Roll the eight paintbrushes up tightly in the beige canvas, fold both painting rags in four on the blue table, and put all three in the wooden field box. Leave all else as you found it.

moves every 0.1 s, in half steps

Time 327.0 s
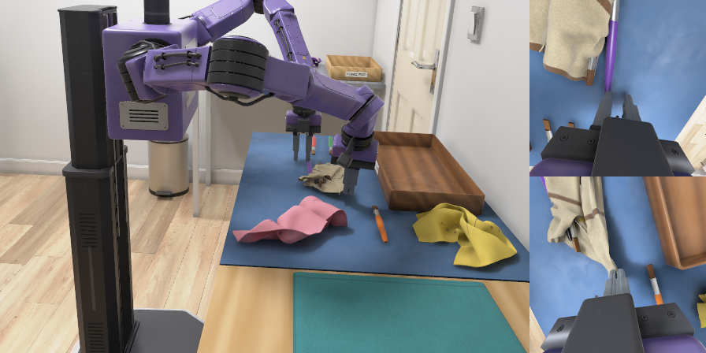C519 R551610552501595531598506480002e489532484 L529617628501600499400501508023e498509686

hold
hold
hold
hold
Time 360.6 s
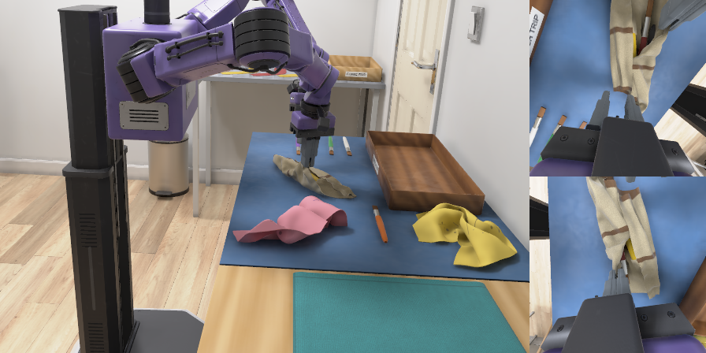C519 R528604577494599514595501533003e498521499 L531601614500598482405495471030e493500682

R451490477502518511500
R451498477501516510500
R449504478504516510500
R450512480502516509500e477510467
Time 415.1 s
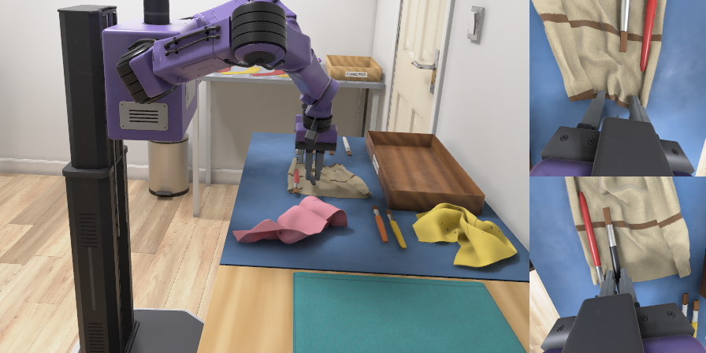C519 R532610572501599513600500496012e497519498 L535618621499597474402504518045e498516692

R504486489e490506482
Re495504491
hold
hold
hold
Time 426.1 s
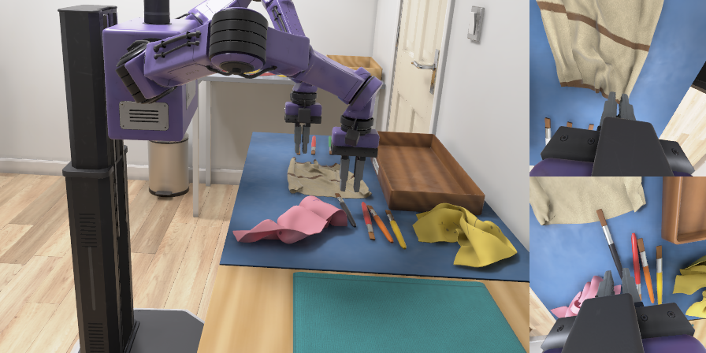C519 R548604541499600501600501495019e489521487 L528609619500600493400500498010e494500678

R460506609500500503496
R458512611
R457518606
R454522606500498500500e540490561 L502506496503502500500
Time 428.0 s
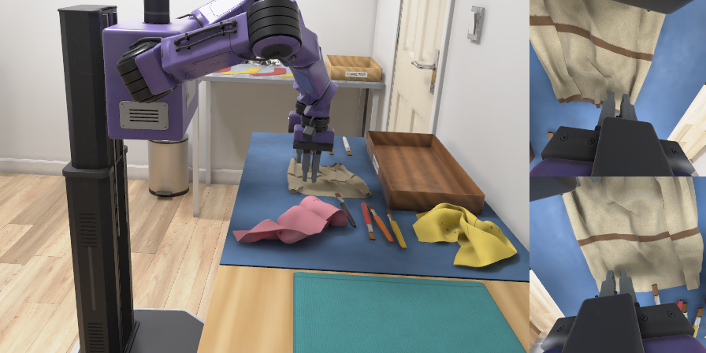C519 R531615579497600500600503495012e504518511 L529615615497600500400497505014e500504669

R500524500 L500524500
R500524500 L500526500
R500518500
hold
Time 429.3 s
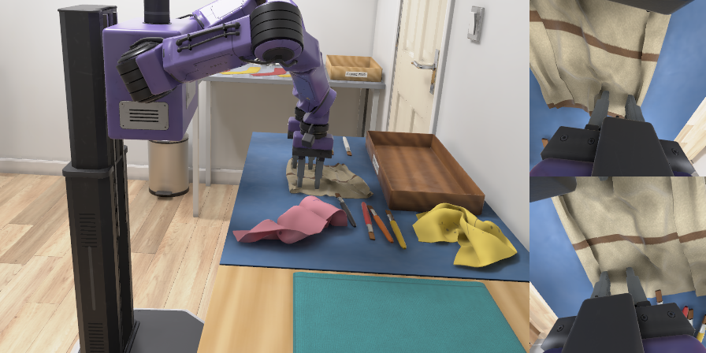C519 R530618579497600500600503495032e505520512 L529619615497600500400497505032e501506668

R483500502500500503510 L484500500500500503509
R483500502500500500500 L484500500500500500500
R484500500502500499510 L486500502500500497510e497496503
R484500500 L486500502e497496503
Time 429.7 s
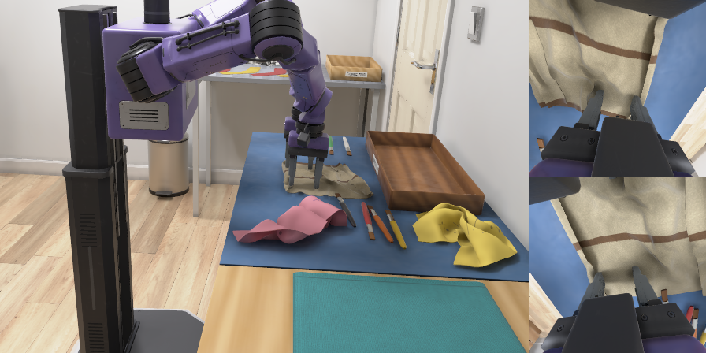C519 R527618579497600500600503495052e505519512 L526618615497600500400497505051e500505668

R484500500502500499510 L484500500499500498509
R484500500499500498500e498500494 L484500500500500500500
R484500500499500498510e498500494 L484500500500500500510
R484500500 L486500502
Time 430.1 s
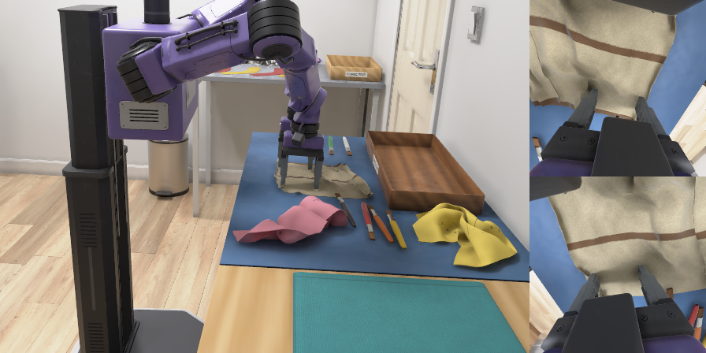C519 R525618579498600500600502495072e504519511 L524618615497600500400497505070e500504669

R486500502500500500510 L484500500500500500509
R483500502500500500500 L486500502
R483500502500500500509 L484502500499500498509
R484500500 L484500500
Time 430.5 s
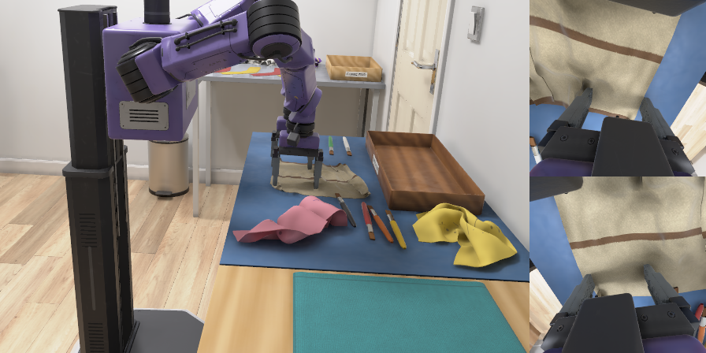C519 R522618579498600500600502495091e504518511 L522618615498600500400498505088e499503668

R484502500 L487500501
L490500501
hold
hold
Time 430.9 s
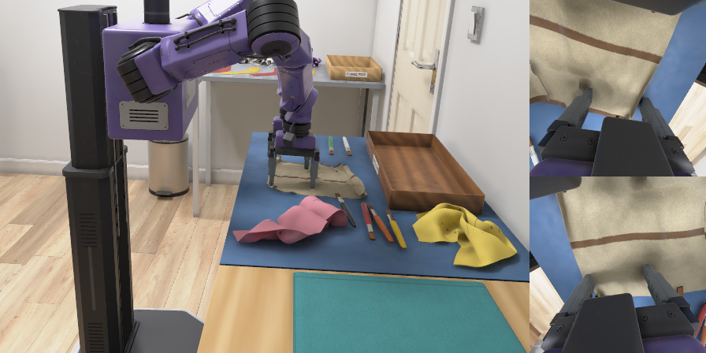C519 R520618579498600500600502495091e503517511 L519618615498600499400498505088e498502668

hold
R496494501500500500500 L500496500502500499500
R492490499500500500495 L497490503502500499495
R480486499 L491486505
R470486497500500497495 L482486507500500500495
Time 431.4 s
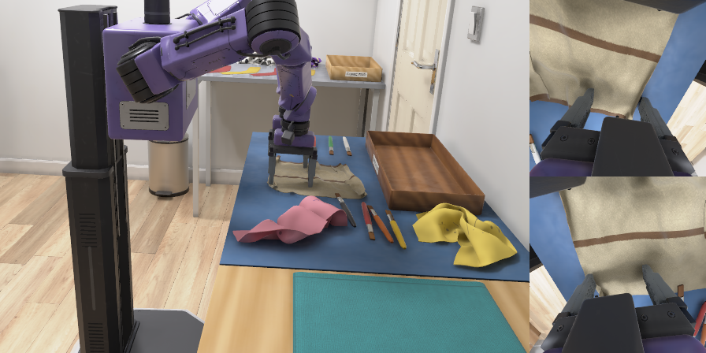C519 R519617579498600500600502495086e503516511 L519617616499600500400499505083e497501668

R465492496500500497495 L477492510
R464496495500500497495 L474498512499500498495
R464504495500500500495 L475504514
R465508496500500500495e499500496 L479510513500500497495
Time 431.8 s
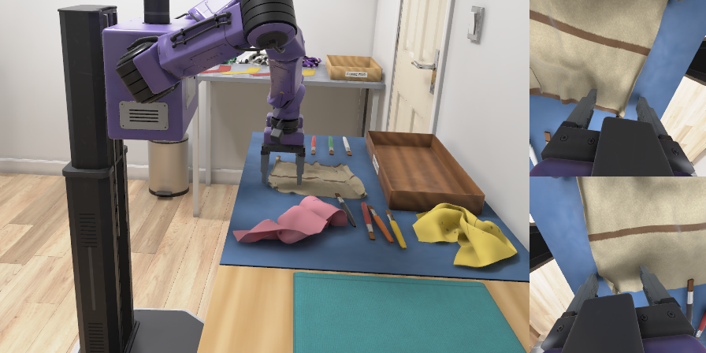C519 R513616578500600500600500495076e501513510 L515617617499600500400499505073e495498669

R472512498500500500495 L484514509
R480514499500500500495 L490514504500500500495
R490512498500500500495 L496510501500500500500
R496508498500500500495 L498506501500500500495
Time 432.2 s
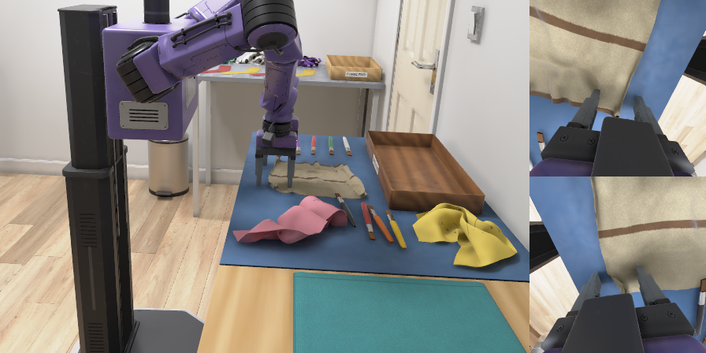C519 R509618578500600500600500495066e502514510 L513618618500600500400500505063e495498667

R497502500500500500495
R497500500500500500495 L498500501500500500495
R500500500500500500495
R500500500500500500495 L500500500500500500495
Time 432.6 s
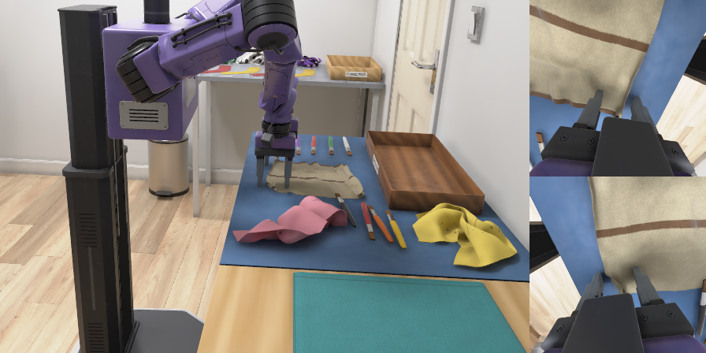C519 R509619578500600500600500495056e502514510 L513619619500600500400500505053e495497667

R500500500500500500495
R500500500500500500495 L500500500500500500495
R500500500500500500495
R501500502500500500496 L500500500500500500496
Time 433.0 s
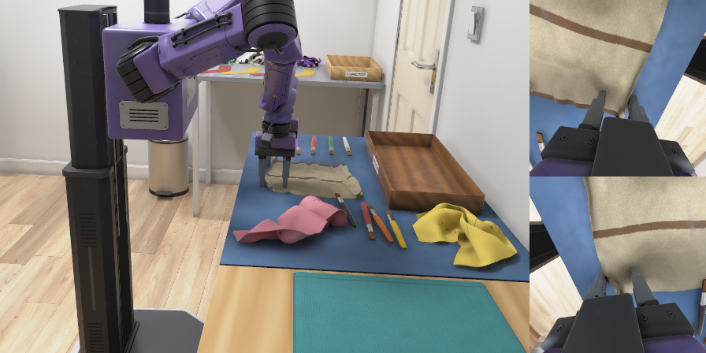C519 R509619578500600500600500495046e502514510 L513619619500600500400500505043e495497667

R503500500500500500496
R503500500500500500496 L503500500500500500496
R504500499500500500496 L504500499
R504500499500500500496 L506500500500500500496
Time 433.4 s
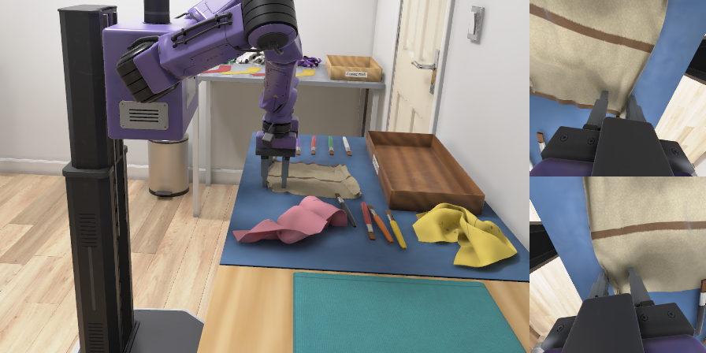C519 R509619578500600500600500495038e502514510 L513619618500600500400500505035e495498667

R504500499500500500496 L504500499
R504500499500500500496 L504500499501500502496
R503500500500500500496 L504500499
R503500500500500500496 L503500500500500500496
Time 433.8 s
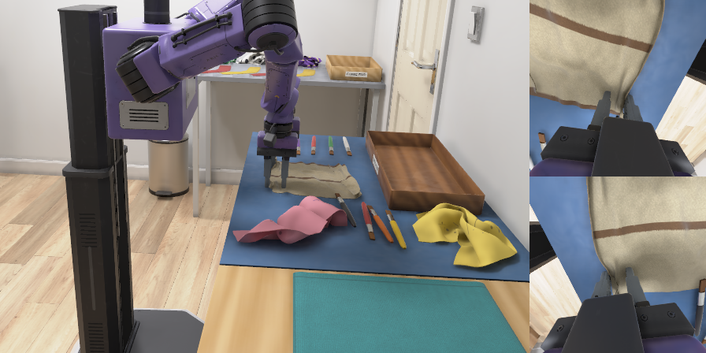C519 R510619578500600500600500495030e502514510 L514619618500600500400500505027e496498667

R503500500500500500496 L503500500
R503500500500500500496 L501500502500500500496
R500500500500500500496
R500500500500500500496 L500500500500500500496
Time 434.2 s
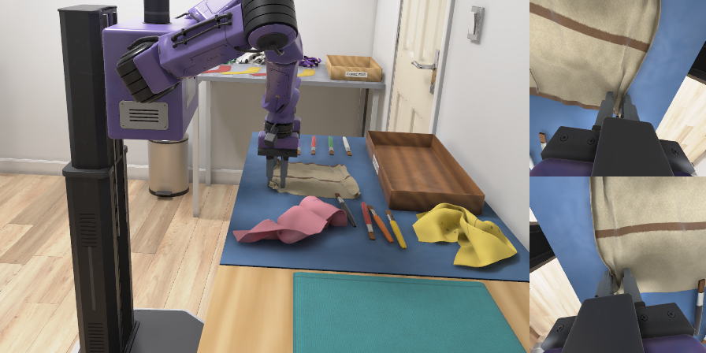C519 R510619578500600500600500495022e502514510 L514619618500600500400500505019e496498668

R500500500500500500496
R500500500500500500496 L500500500500500500496
R500500500500500500496
R500500500500500500496 L500500500500500500497
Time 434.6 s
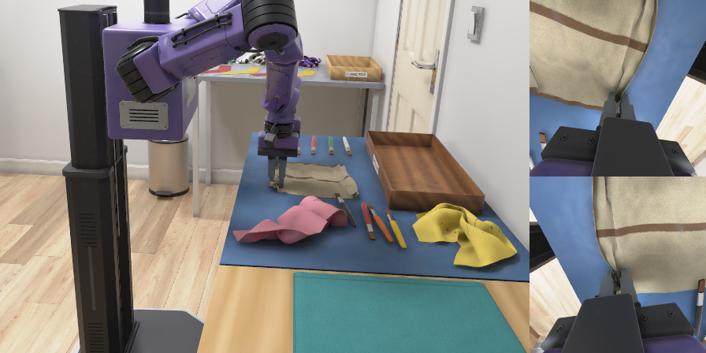C519 R510619578500600500600500495014e502514510 L514619618500600500400500505011e496498667

R500500500500500500496
L500500500500500500497
R500500500500500500497
L500502500
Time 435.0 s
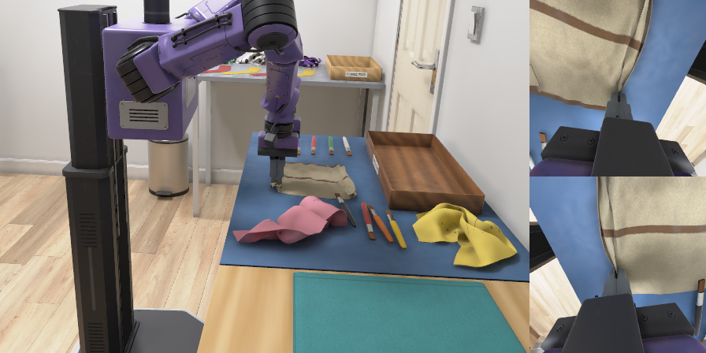C519 R510619578500600500600500495004e502514510 L514619618500600500400500505003e496498668

R500502500500500500497
hold
L500502500500500500505
hold
R500498500 L500498500
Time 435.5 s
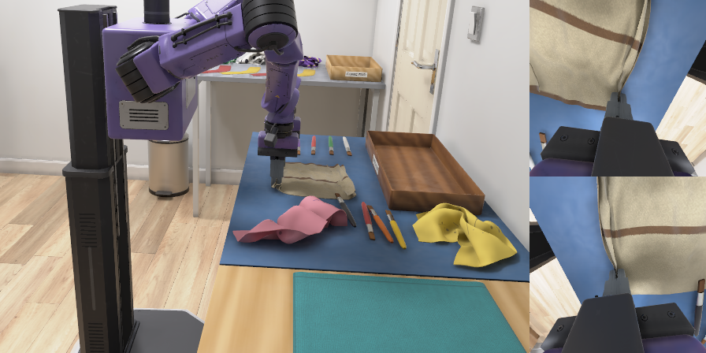C519 R510619578500600500600500495003e502514510 L514619619500600500400500505003e496498667

R500486500498500501505e500490500 L500488500e501490504
R500470500e502472499 L500470500e501472504
R500450500e499454498 L500452500e500454503
R500438500e495442497 L500436500e494442505
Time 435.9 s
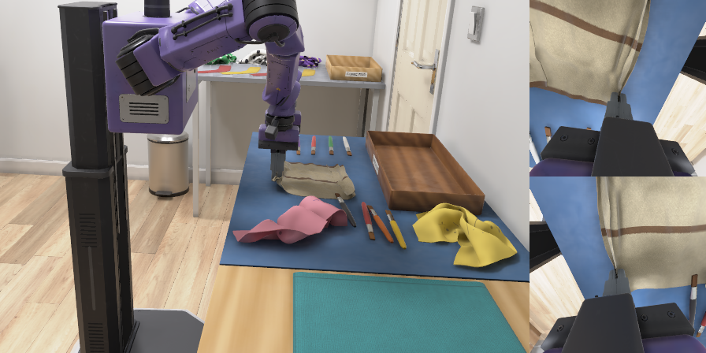C519 R511613578500600500600500495003e502511510 L514613619500600500400500505003e495494668

R500438500e495442497 L500438500e495444504
R498444501e497446497 L500444500e498448504
R498448501e499448498 L499448498e501450502
R500452500e500450500 L500452500e502450499
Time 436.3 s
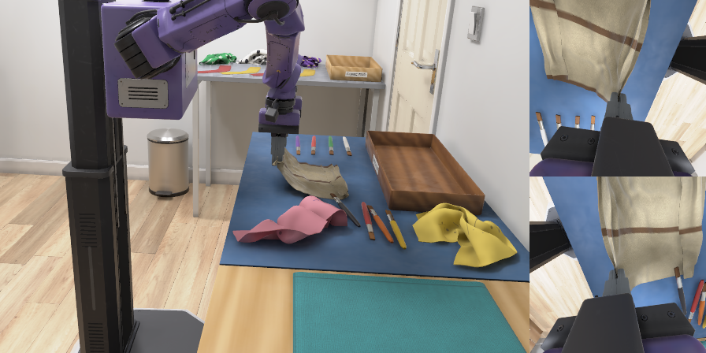C519 R510603578500600500600500495003e501501510 L514603618500600500400500505003e495485669

R500450500e500448500 L500450500e500448500
R500450500e500448500 L500450500e502448499
R500454500e503450500 L499454498e503450497
R500466500e504460502 L500466500e508458493
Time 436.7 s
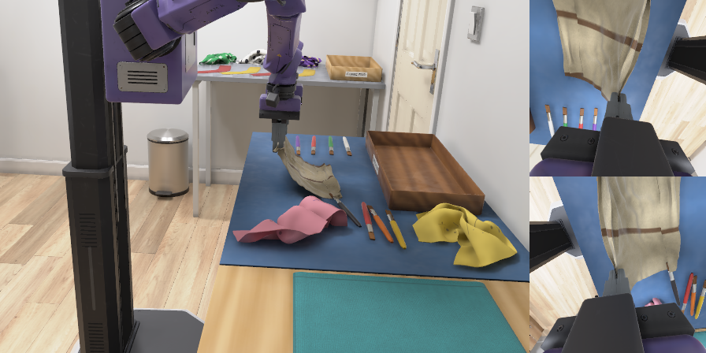C519 R510596578500600500600500495003e501492510 L514596618500600500400500505003e495477669

hold
hold
hold
L500498500
hold
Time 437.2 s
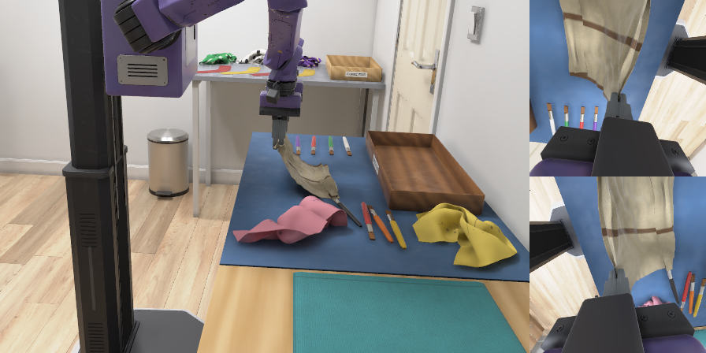C519 R510594578500600500600500495003e502490510 L514594618500600500400500505003e496474668

hold
R503492500500500497500 L503492500500500497500
R507482499500500494500 L507484499499500496500
R518466500501500492500 L516466500498500491500
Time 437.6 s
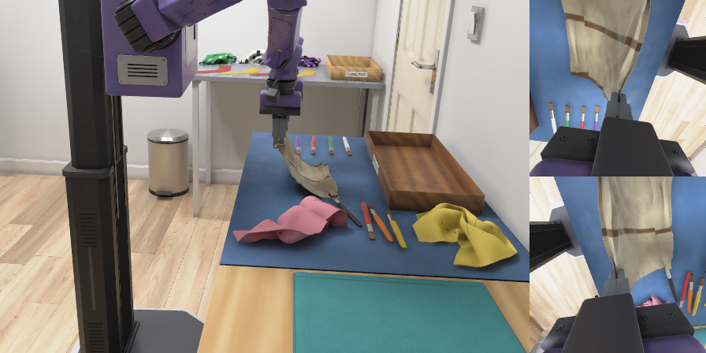C519 R511593578501600500600499495003e501489510 L515593618501600500400501505003e495473668

R527450500499500487500 L526452499499500487500
R538438501500500484500 L538438501500500484500
R549430502498500483500e475468490 L547432502501500483500
R557428501498500483500 L554428501498498483500
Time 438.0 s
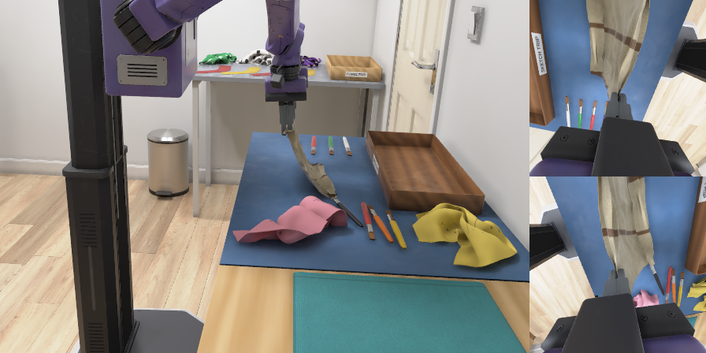C519 R517584578509600500599491495003e497483509 L520584619509600500401509505003e490468670

R562428501498500483500 L558428503498498483500
R564430503498500483500 L561430503498500483500e474482525
R566432503498500483500 L564432503500500482500e479486521
R568434505498500483500 L565434504500500482500
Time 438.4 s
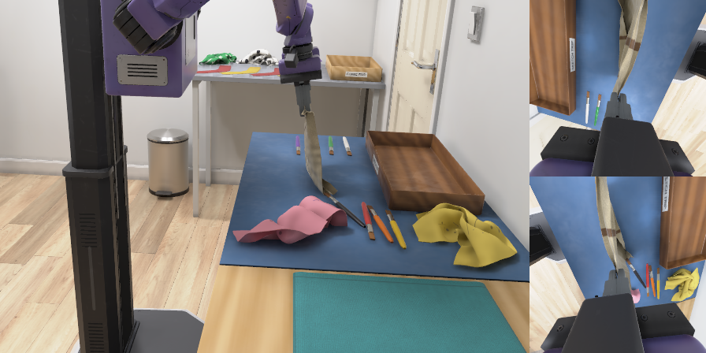C519 R527572578519598499598481495003e494479508 L530572619519598499402519504003e485464674

R569436503500500482500 L566436503500500482500
R571438502500500482500e490490501 L566436503500500484500
R574438502500500482500e494492502 L571436502498500483500
R574440502498500483500e498494504 L571438502498500483500
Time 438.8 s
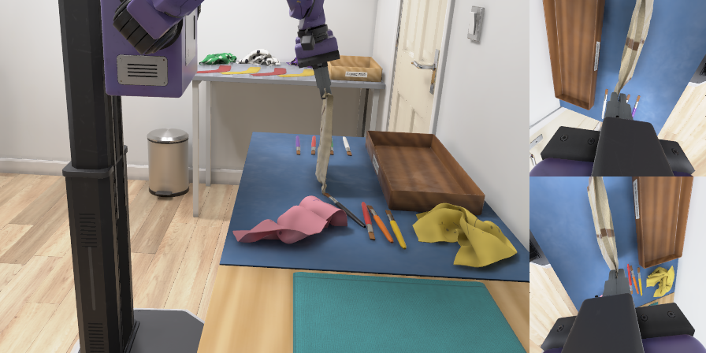C519 R539561579529596499596471496003e492477508 L542561620528596499404528504003e482463677

R575440504498500483500 L572440504500500482500
R575442501500500482500 L572442504500500482500
R575442501500500482500 L574444502499500480500
R571446499499500480500 L568448499499500480500
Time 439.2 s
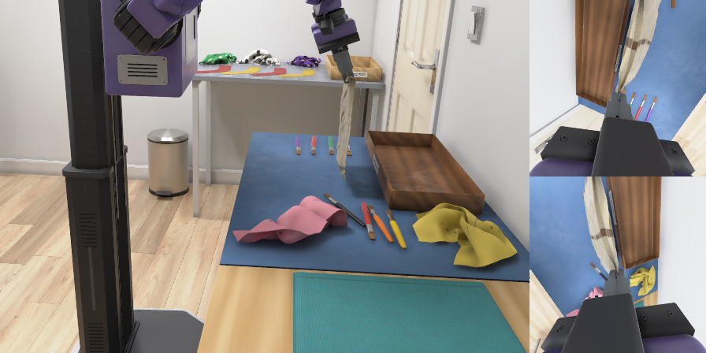C519 R550552580537593498593463496003e492476510 L552552620537593498407537504003e482463677

R562452499500500482500 L561454500500498482500
R547466499500500484500 L547466499501498486500
R531476499e503504500 L531476499499500490500
R518488500500500494500 L517486498
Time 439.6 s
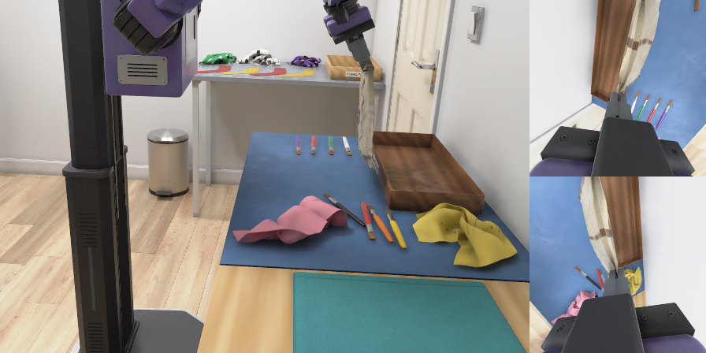C519 R560545580545589498589455496003e492475512 L562545620545589499411545504003e482462675

hold
hold
hold
R499500498499500498500
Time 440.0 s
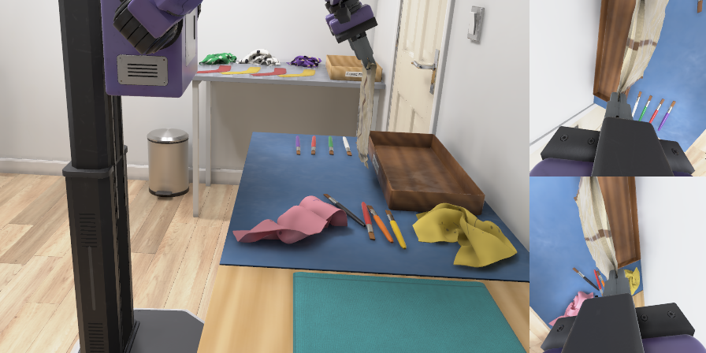C519 R562544580547588498588453496003e493475511 L564544620547588498412547504003e482462675

hold
hold
hold
hold
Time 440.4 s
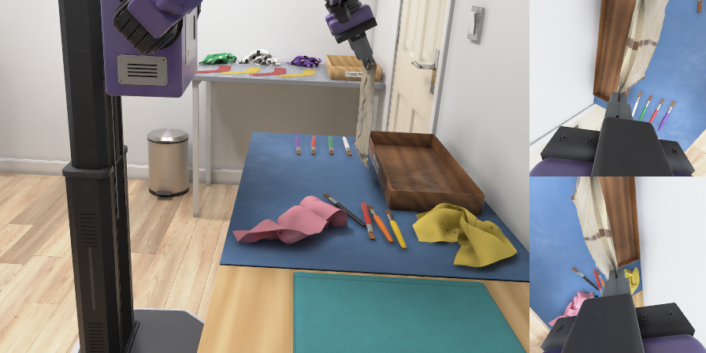C519 R562544579547588498588453496003e493475511 L564544620547588498412547504003e482462675

hold
hold
hold
hold
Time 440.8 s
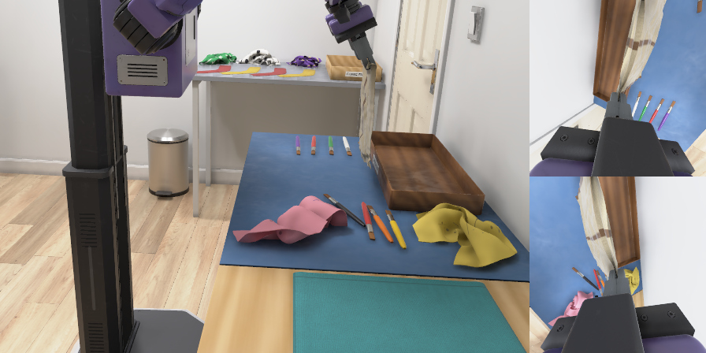C519 R562544579547588498588453496003e493475511 L564544620547588498412547504003e482462675

hold
hold
hold
hold
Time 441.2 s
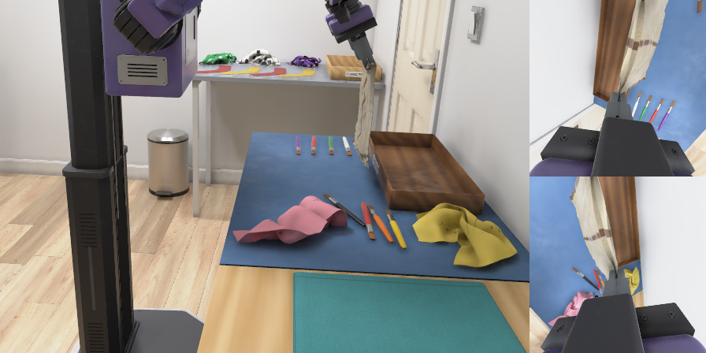C519 R562544579547588498588453496003e493475511 L564544620547588498412547504003e482462675

hold
hold
hold
hold
